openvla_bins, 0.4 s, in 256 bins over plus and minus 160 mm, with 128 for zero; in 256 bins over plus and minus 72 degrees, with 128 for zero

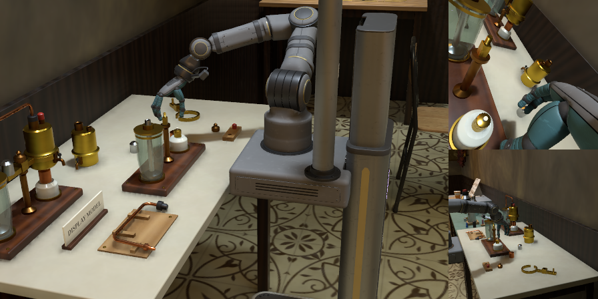R -160 -103 1773, 5 95 32, -97 13 -22, 52, tips 13 7 104, 20 71 106, 5 72 105. Base. Camera 733, -3 -92 -40

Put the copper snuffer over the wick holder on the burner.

113 115 180 109 150 135 165 128 128 128 128 128 128 128 128 128 128 128 128
